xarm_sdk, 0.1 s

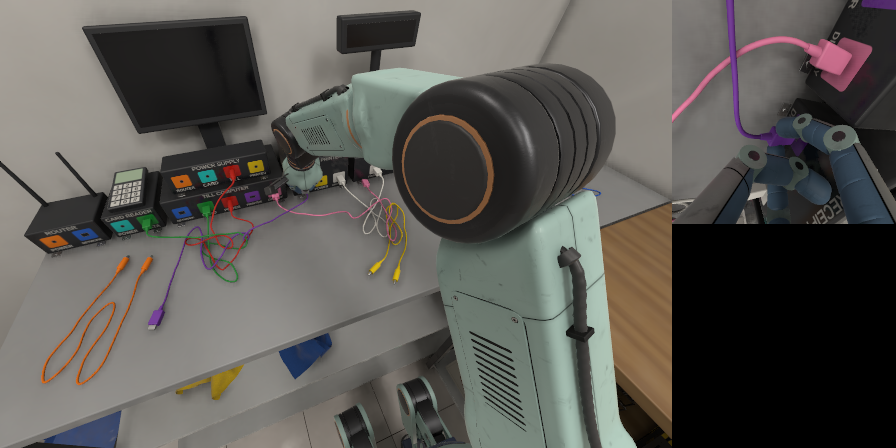R 634 69 45, 46 -8 -88, 88 -11 47, 22, tips 0 29 102, 11 -6 142, -16 0 146. Base. Head -21 47. Camera 89 182 491, 64 -24 -73, -35 -94 0
arm.set_servo_cartesian([634.4, 69.0, 44.6, 152.2, 1.1, 82.2])
arm.set_gripper_position(133)
arm.move_thumb(0.0, 28.5, 102.4)
arm.move_index(11.2, -5.7, 142.2)
arm.move_middle(-16.2, 0.0, 145.7)
base.move(0.0, 0.0, 0.0)
head.move(-20.6, 47.0)

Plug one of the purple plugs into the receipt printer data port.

arm.set_servo_cartesian([637.0, 68.5, 43.5, 152.1, 1.1, 82.3])
arm.set_gripper_position(44)
arm.move_thumb(0.0, 28.4, 102.4)
arm.move_index(-12.0, -0.1, 132.0)
arm.move_middle(8.8, -3.0, 133.7)
base.move(0.1, 0.0, 0.0)
